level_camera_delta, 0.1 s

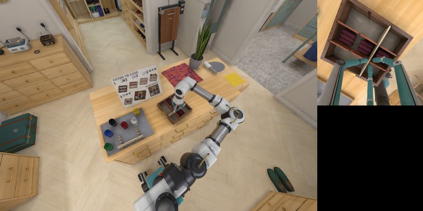R 147 845 471, -1 100 2, 59 2 -81, 18, tips 0 -15 199, 13 8 200, -14 8 200. Camera 922, 0 85 52, 100 0 0

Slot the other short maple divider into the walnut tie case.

R444495459500503500499t500500500i500500500m500500500
